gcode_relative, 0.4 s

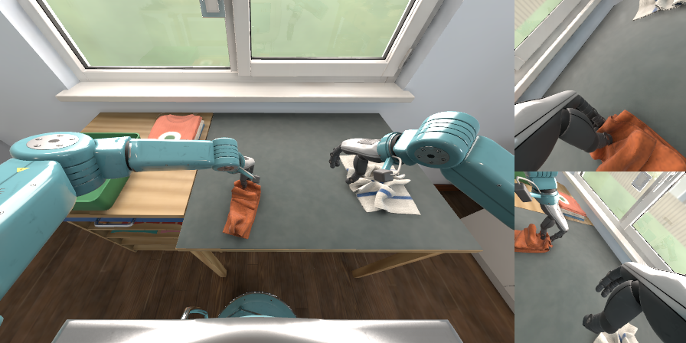R 470 -239 913, 0 0 -100, 93 38 0, 46, tips 15 16 125, 21 77 125, 4 78 125. L 524 40 783, -14 5 -99, -93 33 15, 4, tips 15 -33 125, 21 -51 126, 3 -52 126. Base. Head 0 52. Camera 169 0 1292, 62 0 -78, 0 -100 0

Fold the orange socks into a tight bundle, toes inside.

T1 G91 G1 X0.0 Y0.0 Z0.0 A0.0 B0.0 C0.0 S46.2
T2 G91 G1 X52.3 Y-8.6 Z8.3 A0.0 B0.0 C3.0 S0.0
T2 M100 (thumb) 1.3 -5.9 -5.1
T2 M100 (index) -0.1 4.3 -3.6
T2 M100 (middle) 0.1 2.2 -1.1
